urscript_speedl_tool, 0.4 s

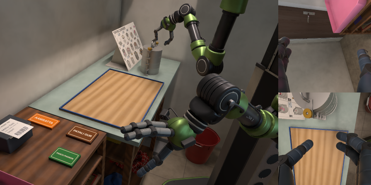R 186 373 1349, -17 94 28, 95 23 -19, 45, tips 0 -31 145, 12 30 146, -12 30 147. L 38 370 367, -87 34 -36, 31 94 13, 126, tips 0 75 145, 12 -74 147, -12 -74 147. Base. Camera 663, 6 49 87, 99 -12 0

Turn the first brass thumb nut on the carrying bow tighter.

speedl(in_tool([0.000, 0.000, 0.000, 0.00, 0.00, 0.00]), a=5) # right
rq_move(163) # right
set_thumb([0.000, 0.000, 0.000]) # right
set_index([0.000, 0.000, 0.000]) # right
set_middle([0.000, 0.000, 0.000]) # right
speedl(in_tool([0.001, 0.000, 0.000, 0.00, 0.00, 0.00]), a=5) # left
rq_move(0) # left
set_thumb([0.000, 0.000, 0.000]) # left
set_index([0.000, 0.000, 0.000]) # left
set_middle([0.000, 0.000, 0.000]) # left
set_base([0.000, 0.000, 0.000])
